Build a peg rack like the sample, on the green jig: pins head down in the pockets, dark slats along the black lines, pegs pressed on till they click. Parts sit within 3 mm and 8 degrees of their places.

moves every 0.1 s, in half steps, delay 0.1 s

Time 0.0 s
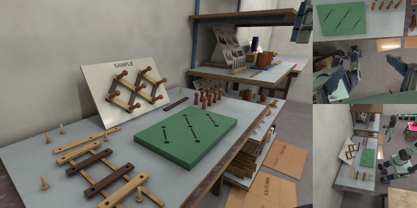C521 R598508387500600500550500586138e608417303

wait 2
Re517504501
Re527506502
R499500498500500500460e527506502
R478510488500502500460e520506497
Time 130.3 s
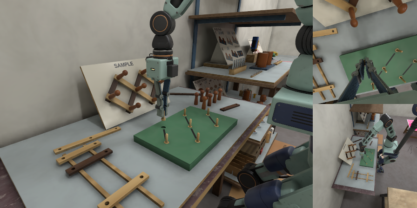C521 R501567397500600500566500575006e558433381

R500512500
hold
R500502500
hold
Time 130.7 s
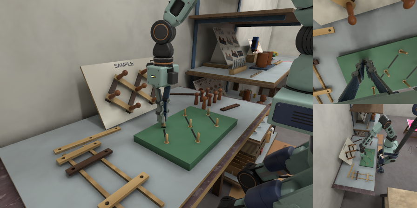C521 R501571397500600500566500575006e555435381

hold
R499504503
R499506503
R500508500
R500510500
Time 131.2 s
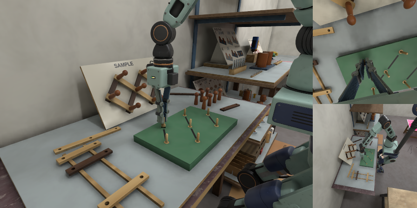C521 R501572397500600500566500575006e555435382

R500510500
R500508500
hold
R500502500
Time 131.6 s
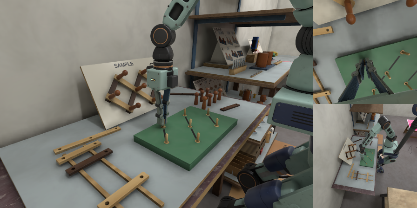C521 R501574397500600500566500575006e554436382

hold
hold
R500500500500500500529
hold
hold
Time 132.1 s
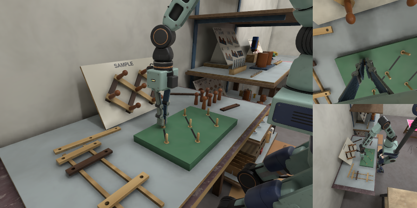C521 R501574397500600500566500575007e554436382

hold
hold
hold
R500496500
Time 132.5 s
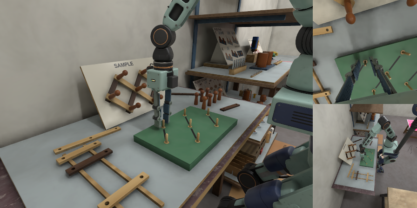C521 R501574397500600500566500575036e554436382

R500470500
R499444498500502500500
R490438492500510500500
R479448482500518500500
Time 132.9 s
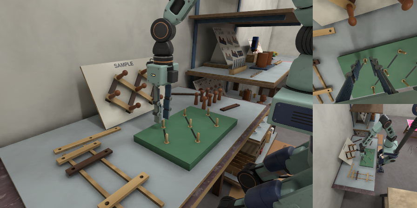C521 R501568397500600500567500575036e557433381

R469466472499528498500
R460480466500534500500
R457496461500538500500
R457502461500538500500
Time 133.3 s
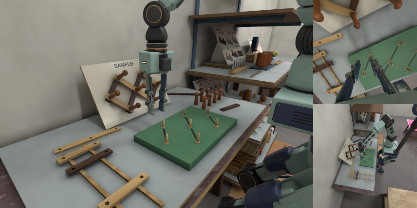C521 R494560392500600500580500560036e559432377

R456504464500538500500
R456506464500538500500
R457508461500538500500
R457510461500538500500
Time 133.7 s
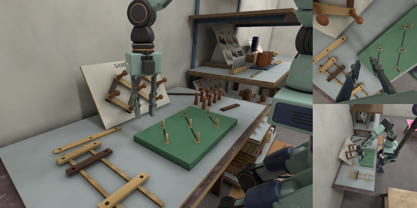C521 R485560384501600500594499535036e553438371

R458510463498538501500
R456508464499538503500
R456508464501538502500
R457510461500538500500
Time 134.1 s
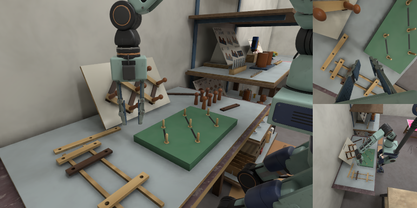C521 R476562376501600500600499507036e547444365

R458510463500538500500
R458510463499536503500
R456510464499536503500
R456510464498538501500
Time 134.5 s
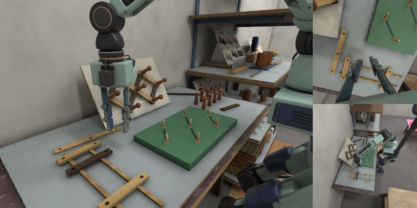C521 R466564368501600500598499478036e542453359

R457512461500538500500
R458514463501538502500
R459516464501538502500
R460520466498536501500
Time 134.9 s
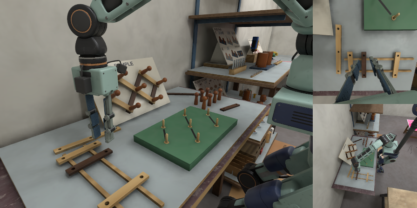C521 R457566360501600500587500451036e537463354

R469528472498528501500
R479532482498518501500
R490526492
R496516498
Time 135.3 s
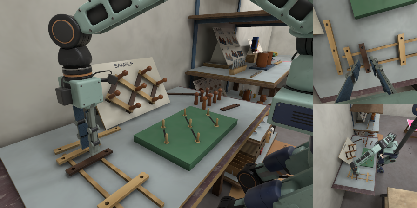C521 R450572354501600500575499434036e532474353

R500508500
hold
hold
hold
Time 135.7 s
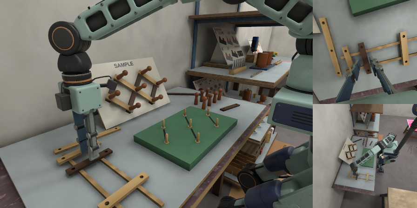C521 R449574354500600500575499434036e532475353

R503516501
R506530501
R504528502500502500500
R500514500
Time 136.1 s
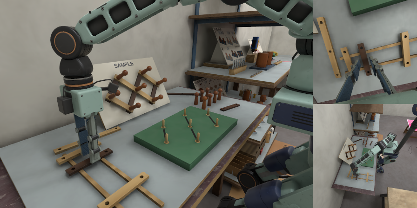C521 R450577354500600499575499434036e532476353

R500506500
hold
hold
hold
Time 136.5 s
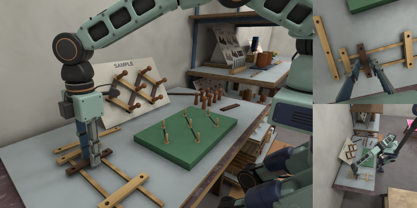C521 R450579354500600499574500433036e531477353

R501500502502500499464
hold
hold
hold
hold
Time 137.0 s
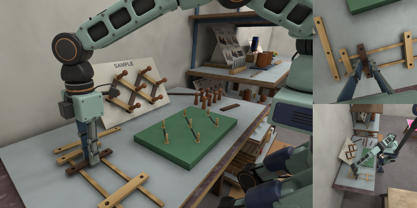C521 R450579354501600500574500433021e531477352

hold
R507488503500496500500e507488493
R518466510500490500500
R538452523500482500500
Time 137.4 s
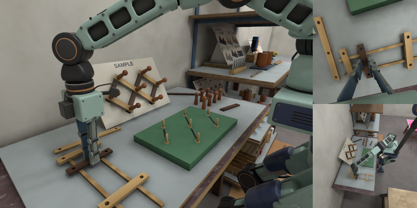C521 R451579354501600500575500434021e532476352

R562454539500472500500
R579464547500464500500
R585470548502462499500
R586476550502464499500
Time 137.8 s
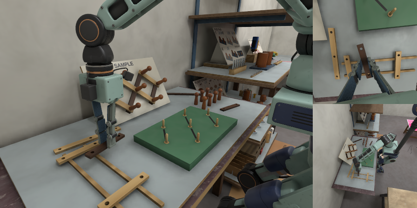C521 R463570361499600499586501450021e540458353

R586478550501464497500
R586480550501464497500
R584480551501464497500
R585482553501462497500
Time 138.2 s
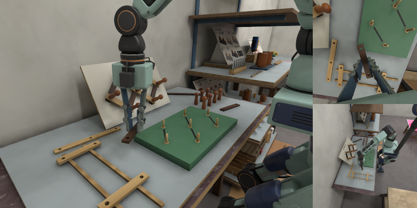C521 R482565372499600500597501475021e551442360

R583486549501464497500
R570498541501470497500
R549514529502482499500
R527522516502490499500
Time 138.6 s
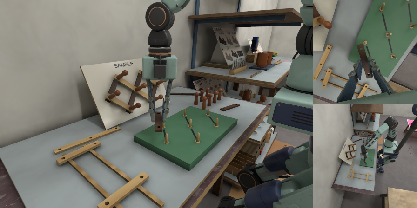C521 R499562382499600499600501501021e561432368

R509518506
R501510502
hold
R500502500
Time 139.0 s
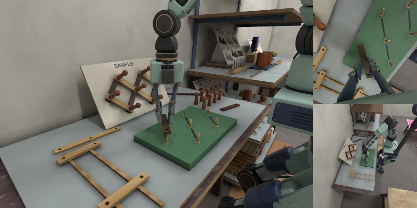C521 R503566384500600500600500506021e560432369

hold
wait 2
R501504502
R501508502
R501514502
